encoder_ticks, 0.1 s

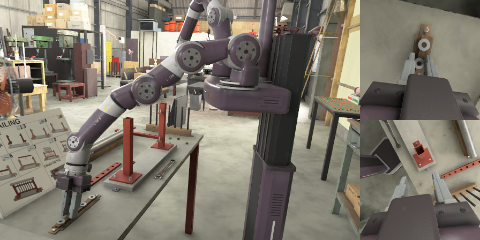R joints 55 19 13 114 27 45 -134, 300 -409 393, 18 29 -94, 85 -53 0, 50. L joints 7 99 17 21 -26 39 87, 565 313 27, 7 28 -96, 96 -26 -1, 23. Torso joints 883. Base. Camera 214 1034 527, 3 -97 -24, -100 -4 5
2675,2269,2199,3343,2350,2557,521,50,2131,3178,2242,2292,1756,2487,3040,23,883,0,0,2048

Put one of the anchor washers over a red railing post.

2676,2269,2199,3343,2350,2557,520,50,2122,3092,2297,2352,1763,2465,2956,0,883,0,0,2048
